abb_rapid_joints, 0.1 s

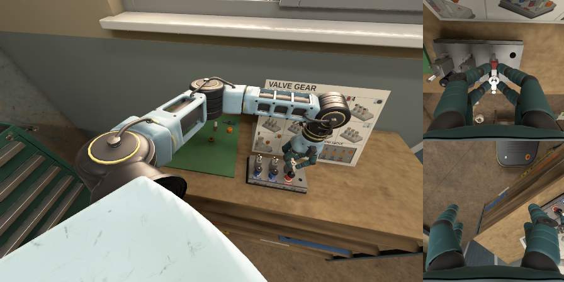R joints -5 135 22 118 -44 80 125, 376 -263 304, 0 0 -100, 0 100 0, 112, tips 19 -66 131, 19 66 131, -19 66 131, -19 -66 131. L joints 78 30 -80 89 -100 94 8, 507 106 107, 0 0 -100, 65 -76 0, 6, tips 19 12 131, 19 -10 131, -19 -11 131, -19 13 131. Torso joints 690. Base. Head 51 50. Camera 102 60 565, 40 50 -77, 78 -63 0
T_ROB_R: MoveAbsJ [-5.1,135.1,22.4,118.0,-43.9,80.3,125.2], vmax, fine, tool0;
T_ROB_R: g_MoveTo 111.7;
T_ROB_R: Set_thumb [18.6,-65.8,131.2];
T_ROB_R: Set_index [18.6,65.7,131.2];
T_ROB_R: Set_middle [-18.6,65.7,131.2];
T_ROB_R: Set_ring [-18.6,-65.7,131.2];
T_ROB_L: MoveAbsJ [78.4,29.9,-80.0,88.7,-100.2,93.6,8.3], vmax, fine, tool0;
T_ROB_L: g_MoveTo 5.8;
T_ROB_L: Set_thumb [18.6,11.9,130.7];
T_ROB_L: Set_index [18.6,-10.1,130.6];
T_ROB_L: Set_middle [-18.6,-11.3,131.5];
T_ROB_L: Set_ring [-18.6,13.2,131.0];
Set_torso [689.8];
Set_base [0.0,0.0,0.0];
Set_head [50.9,50.1];

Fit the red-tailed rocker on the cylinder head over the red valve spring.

T_ROB_R: MoveAbsJ [-5.0,135.0,22.3,118.1,-43.9,80.3,125.3], vmax, fine, tool0;
T_ROB_L: MoveAbsJ [78.3,30.2,-80.0,88.8,-100.2,93.4,8.3], vmax, fine, tool0;
T_ROB_L: g_MoveTo 0.0;
T_ROB_L: Set_thumb [18.5,7.5,129.2];
T_ROB_L: Set_index [18.6,-3.0,127.6];
T_ROB_L: Set_middle [-18.6,-2.4,128.1];
T_ROB_L: Set_ring [-18.6,4.1,127.3];
Set_base [0.0,-0.1,0.0];
